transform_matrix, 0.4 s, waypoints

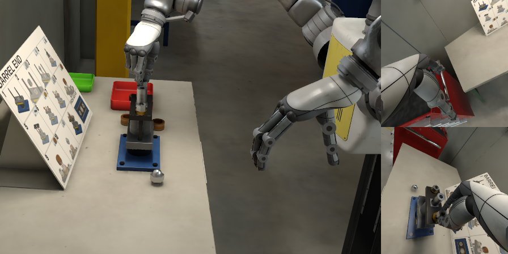R 619 -87 194, 0 0 -100, 57 82 0, 8, tips 16 33 134, 17 66 135, 7 49 68, -11 47 60. L 417 531 319, 0 0 -100, -100 0 0, 104, tips 9 10 133, 25 -112 135, 7 -113 135, -11 -113 131. Base. Camera 725 1292 750, -16 -88 -44, -99 13 8
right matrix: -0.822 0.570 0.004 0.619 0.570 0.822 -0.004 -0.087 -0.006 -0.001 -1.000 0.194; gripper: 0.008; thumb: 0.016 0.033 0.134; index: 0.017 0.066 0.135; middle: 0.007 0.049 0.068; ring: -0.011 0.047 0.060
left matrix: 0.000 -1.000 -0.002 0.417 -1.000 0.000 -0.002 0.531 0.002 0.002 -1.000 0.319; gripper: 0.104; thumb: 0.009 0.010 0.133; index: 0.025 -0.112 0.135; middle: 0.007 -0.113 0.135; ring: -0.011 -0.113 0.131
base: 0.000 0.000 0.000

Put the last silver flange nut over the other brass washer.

right matrix: -0.821 0.570 0.003 0.621 0.570 0.821 -0.004 -0.087 -0.005 -0.002 -1.000 0.186; gripper: 0.000; thumb: 0.017 0.048 0.129; index: 0.019 0.051 0.130; middle: 0.007 0.048 0.068
